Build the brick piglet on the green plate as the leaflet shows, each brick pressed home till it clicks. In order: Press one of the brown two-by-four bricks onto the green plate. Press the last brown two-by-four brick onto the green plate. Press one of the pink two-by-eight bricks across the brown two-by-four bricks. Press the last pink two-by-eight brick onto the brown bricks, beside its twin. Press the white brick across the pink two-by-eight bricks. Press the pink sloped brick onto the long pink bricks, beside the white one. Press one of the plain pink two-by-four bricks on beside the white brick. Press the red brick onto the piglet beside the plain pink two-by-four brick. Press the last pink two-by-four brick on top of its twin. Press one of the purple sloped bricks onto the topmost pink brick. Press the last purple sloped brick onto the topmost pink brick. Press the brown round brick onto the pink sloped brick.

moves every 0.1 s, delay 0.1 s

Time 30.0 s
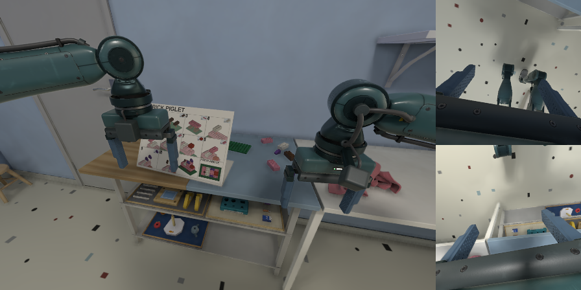C528 R551572312500600500401500510110e615528276 L460558328500600500600500490110e396515292 E506528

hold
R500499500 L500498500
R500495500e500495500 L500495500e500495500
R500489500e500489500 L500489500e500489500
R500484500e500483500 L500484500e500483500
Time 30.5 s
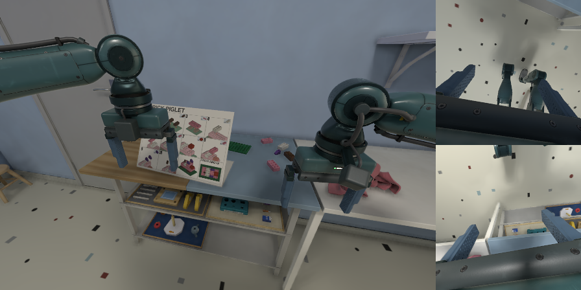C528 R551572312500600500401500510110e615528276 L460558328500600500600500490110e396515292 E506528

R500480500e500480500 L500480500e500480500
R500476500e500478500 L500476500e501478500
R500474500e499478500 L500475500e501478500
R500477500e500479500 L500478500e500479500
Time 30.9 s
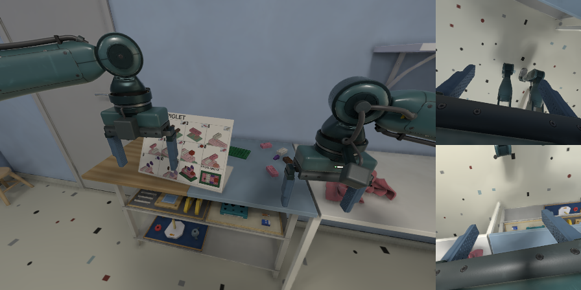C528 R551570312500600500401500510110e615528276 L460556328500600500600500490110e396515292 E506528

R500478500e500479500 L500478500e500479500
R500481500e500479500 L500480500e500480500
R500480500e500480500 L500480500e500480500
R500481500e500480500 L500481500e500480500
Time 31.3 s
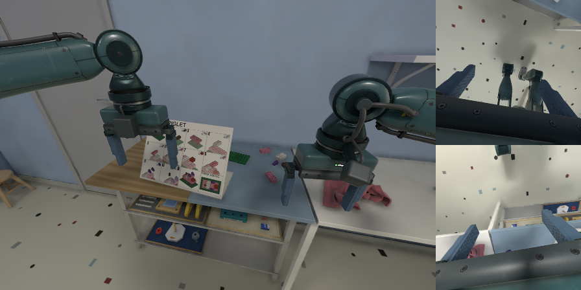C528 R551570312500600500401500510110e615528276 L460556328500600500600500490110e396515292 E506528

R500480500e500480500 L500480500e500480500
R500480500e500480500 L500480500e500480500
R500481500e500480500 L500481500e500480500
R500480500e500480500 L500480500e500480500
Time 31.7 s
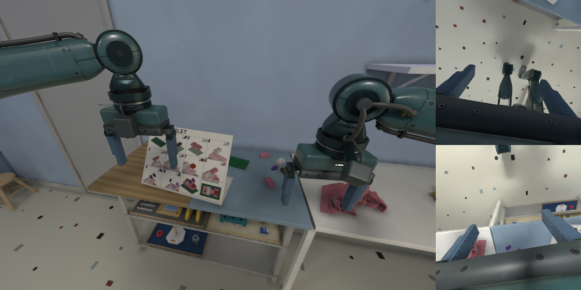C528 R551570312500600500401500510110e615528276 L460556328500600500600500490110e396515292 E506528

R500480500e500480500 L500481500e500480500
R500480500e500480500 L500480500e500480500
R500480500e500480500 L500480500e500480500
R500480500e500480500 L500480500e500480500
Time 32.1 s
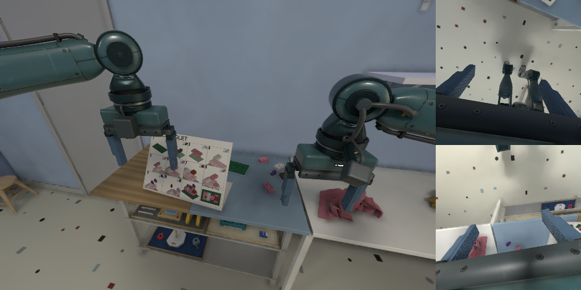C528 R551570312500600500401500510110e615528276 L460556328500600500600500490110e396515292 E506528

R500480500e500480500 L500480500e500480500
R500480500e500480500 L500480500e500480500
R500481500e500481500 L500481500e500481500
R500482500e500481500 L500482500e500481500
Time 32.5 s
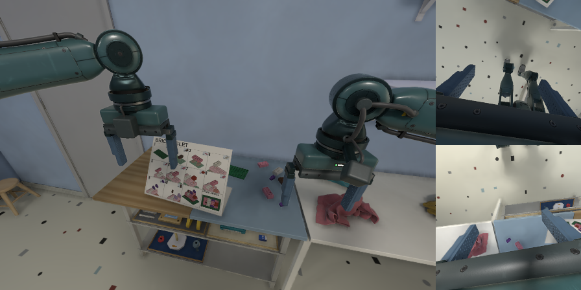C528 R551570312500600500401500510110e615527276 L460556328500600500600500490110e396515292 E506528

R500482500e500482500 L500482500e500481500
R500484500e501482500 L500484500e499482501
R500489500e501485500 L500489500e499485501
R500495500 L500495500
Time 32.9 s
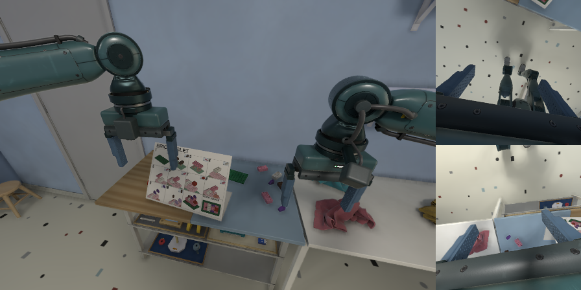C528 R551572312500600500401500510110e615528276 L460558328500600500599500490110e396516292 E506528

hold
L500499500
hold
hold
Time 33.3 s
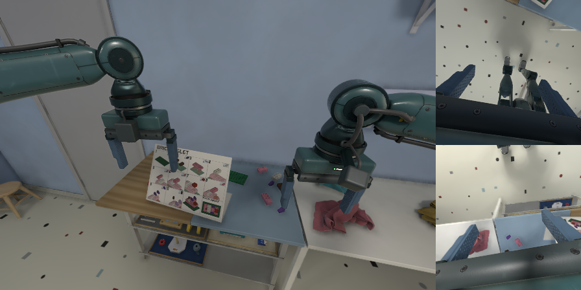C528 R551572312500600500401500510110e615528276 L460558328500600500600500490110e396515292 E506528

hold
B503501501
B510504502
B520509504
B530514506
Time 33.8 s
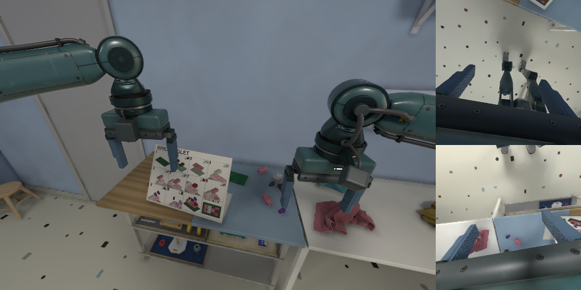C528 R551572312500600500401500510110e614528279 L460558328500600500600500490110e395515294 E506528

B539518508
B547521510
B553523511
B557525512
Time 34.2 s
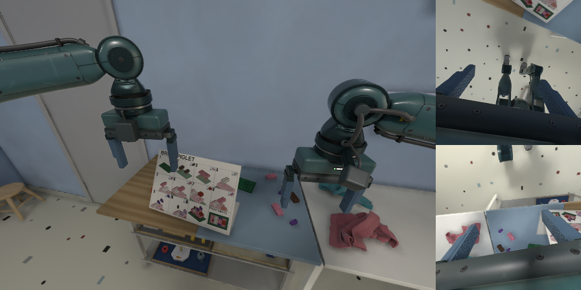C528 R551572312500600500401500510110e614528280 L460558328500600500600500490110e395515295 E506528

B560527512
B561528512
B561528512
B558526512
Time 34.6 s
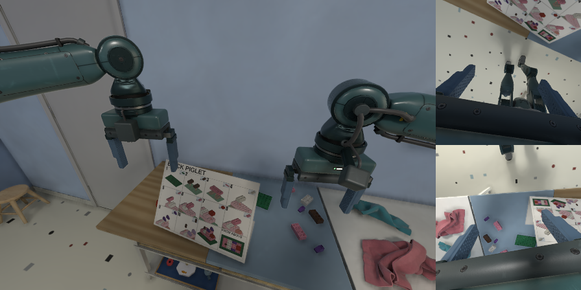C528 R551572312500600500401500510110e614528280 L460558328500600500600500490110e395515295 E506528

B554524512
B548522511
B542519509
B535515507
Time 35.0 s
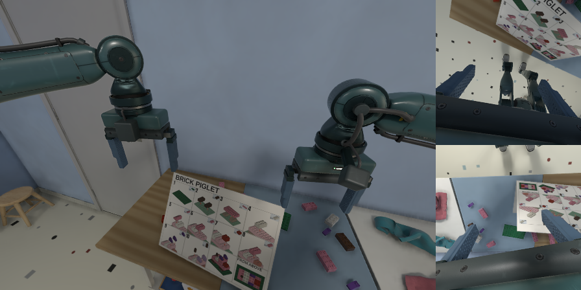C528 R551572312500600500401500510110e615528278 L460558328500600500600500490110e395515294 E506528

B526511505
B515507503
hold
B501500500
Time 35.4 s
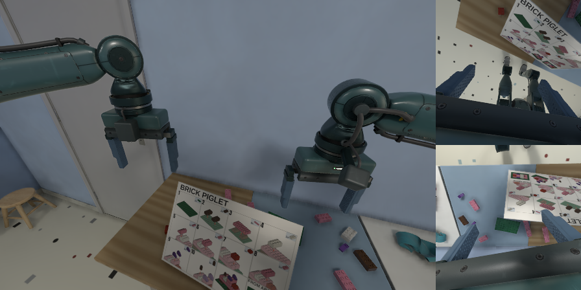C528 R551572311500600500401500510110e615528276 L460558328500600500600500490110e396515291 E506528

B501500500
B502501501
B503502501
B504502501
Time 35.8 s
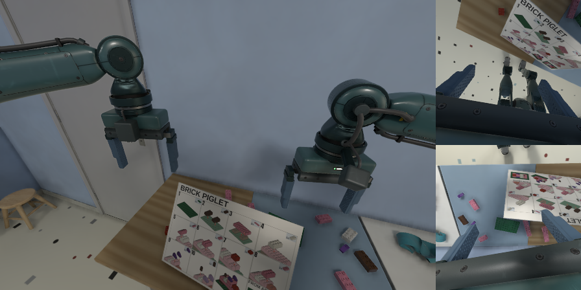C528 R551572312500600500401500510110e615528276 L460558328500600500600500490110e396515292 E506528

B505502501
B506502501
B507503501
B507503501
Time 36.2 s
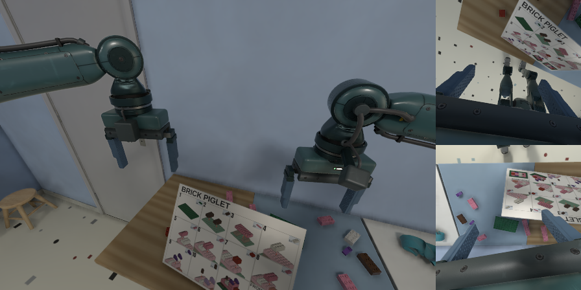C528 R551572312500600500401500510110e615528277 L460558328500600500600500490110e396515292 E506528

B507504502
B508504502
B509504502
B509503502
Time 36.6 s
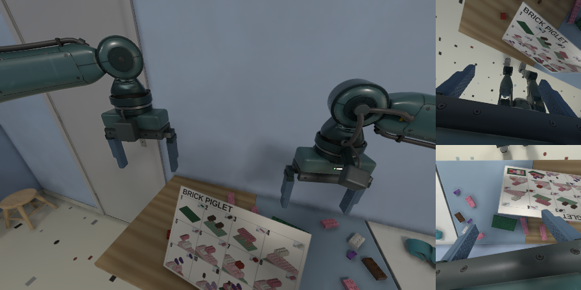C528 R551572312500600500401500510110e615528277 L460558328500600500600500490110e396515293 E506528

B509504502
B509504502
B510504502
B510504502
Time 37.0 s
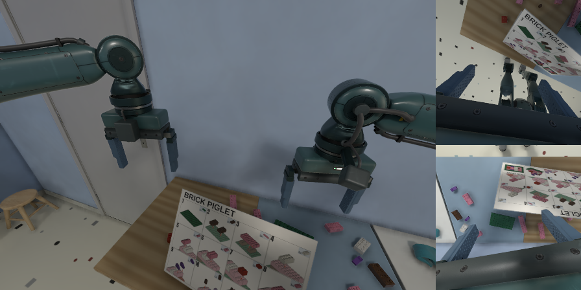C528 R551572312500600500401500510110e615528277 L460558328500600500600500490110e396515293 E506528

B510505502
B510505502
B510504502
B510504502
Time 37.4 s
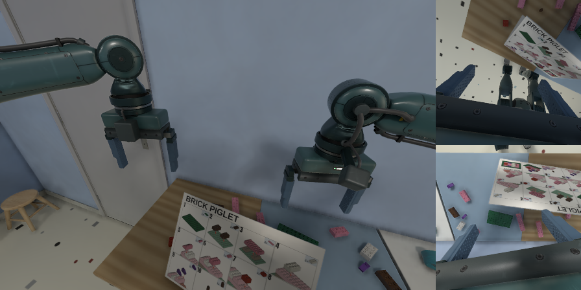C528 R551572312500600500401500510110e615528277 L460558328500600500600500490110e396515293 E506528

B509504502
B509504502
B509504501
B508504501
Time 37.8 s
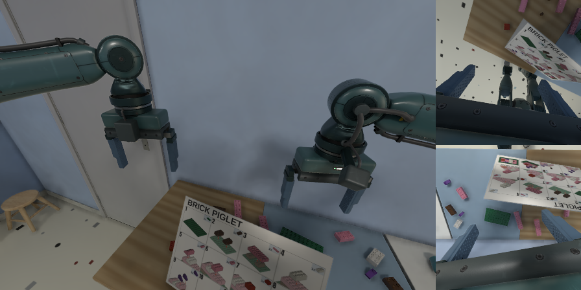C528 R551572312500600500401500510110e615528277 L460558328500600500600500490110e396515293 E506528

B507503502
B507503502
B507503501
B506503501
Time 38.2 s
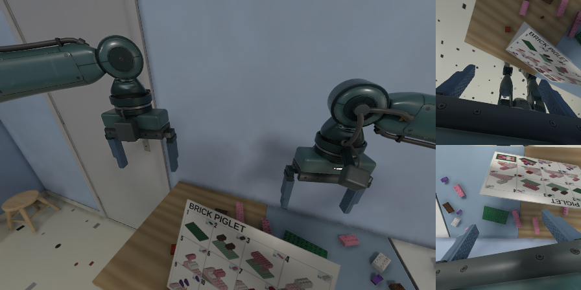C528 R551572312500600500401500510110e615528277 L460558328500600500600500490110e396515292 E506528

B505502501
B504502501
B504501501
B503501501
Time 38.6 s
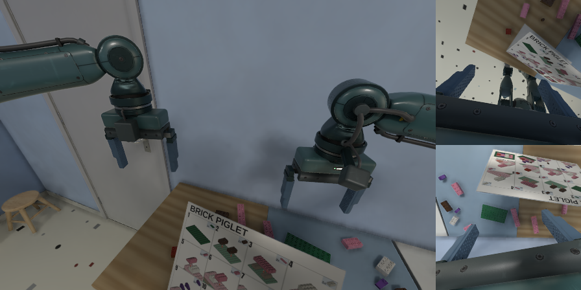C528 R551572312500600500401500510110e615528277 L460558328500600500600500490110e396515292 E506528

hold
hold
hold
hold
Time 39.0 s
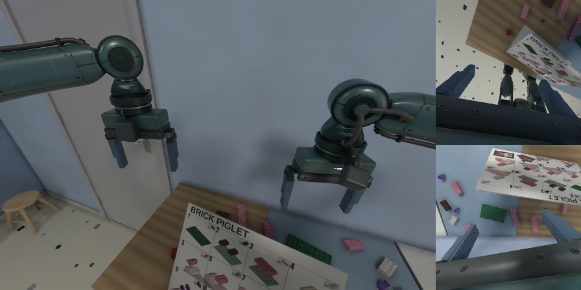C528 R551572312500600500401500510110e615528276 L460558328500600500600500490110e396515292 E506528

hold
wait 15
E498502
E481519
E454546
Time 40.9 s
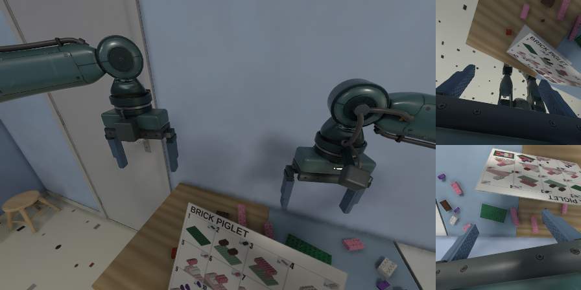C529 R550572312500600500400500510110e615528277 L460558328500600500600500491110e396515291 E506529

E429571
E421580
E436565
hold
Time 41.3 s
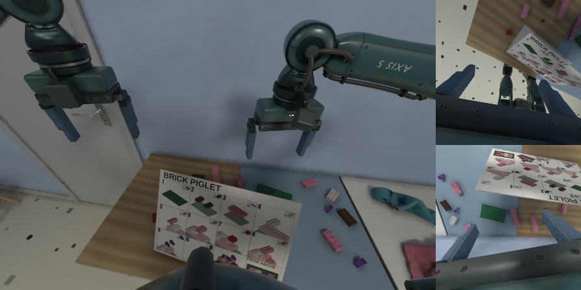C545 R526566324500600500402500483110e598522308 L434552316500600500598500518110e382509263 E490545

hold
hold
hold
hold
